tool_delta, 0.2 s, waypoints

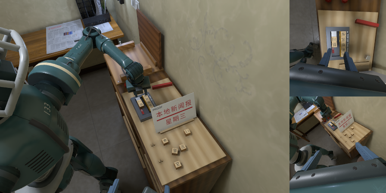R -47 467 128, 3 64 77, 99 10 -12, 110. L -79 706 656, 3 97 25, 99 -7 13, 40. Base. Camera 1697, -6 74 67, 100 8 0

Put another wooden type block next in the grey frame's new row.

R500500500 L471518453483483531500 B500500500
